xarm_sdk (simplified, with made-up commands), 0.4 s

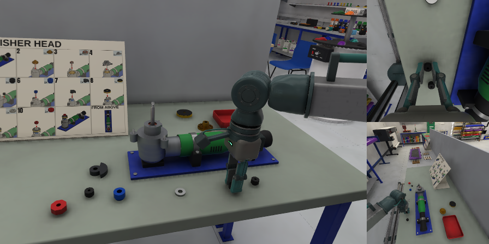R 588 -430 21, 0 0 -100, 2 -100 0, 18. Base. Camera 846 -4 403, -25 -86 -44, -97 25 7
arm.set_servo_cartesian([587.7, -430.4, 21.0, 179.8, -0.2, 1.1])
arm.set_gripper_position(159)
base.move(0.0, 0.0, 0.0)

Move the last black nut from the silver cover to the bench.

arm.set_servo_cartesian([587.7, -430.5, 19.0, 179.9, -0.1, 1.1])
arm.set_gripper_position(266)
base.move(-0.2, 0.0, 0.0)
